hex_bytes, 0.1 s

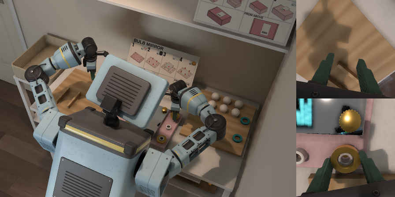R 183 1421 1189, 1 100 0, 20 0 98, 49. L -280 1297 1366, 0 100 1, 8 1 -100, 43. Base. Camera 1470, 2 74 68, 100 -2 0

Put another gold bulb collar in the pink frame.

804808825800800800A448008008008008008009CF800800800
